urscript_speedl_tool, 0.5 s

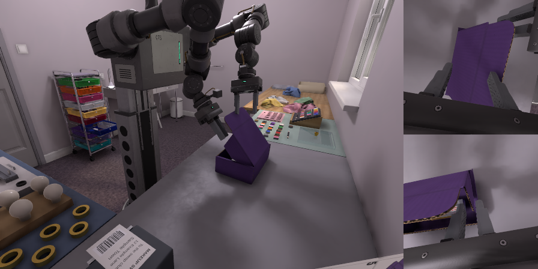R 84 276 647, 55 77 -32, -50 0 -87, 18. L 174 201 719, -1 92 -40, -83 22 52, 60. Base. Camera 1197, 1 39 92, 100 -2 0

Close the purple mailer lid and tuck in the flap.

speedl(in_tool([-0.017, 0.062, -0.013, 0.50, -0.15, -0.46]), a=5) # right
rq_move(255) # right
speedl(in_tool([0.043, -0.024, 0.006, -0.02, 0.00, -0.01]), a=5) # left
rq_move(115) # left
set_base([0.000, 0.000, 0.000])
